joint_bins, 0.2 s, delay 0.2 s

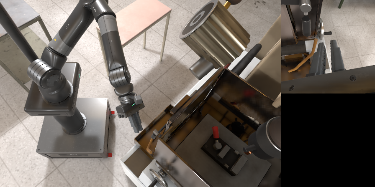R joints 129 -59 81 128 79 25 127, 506 -288 1025, 32 -75 -58, -67 -61 41, 12. Camera 501 -548 1808, 2 48 -88, 100 -1 2

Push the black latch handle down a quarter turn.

114 122 114 134 116 136 138 152
